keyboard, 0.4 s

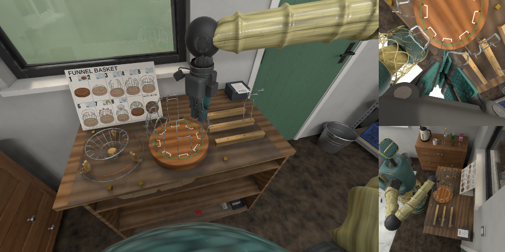R 32 348 410, 0 100 -1, 67 1 74, 1. Base. Head -9 44. Camera 1459, 0 70 71, 100 0 0

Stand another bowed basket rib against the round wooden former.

> f22 x1
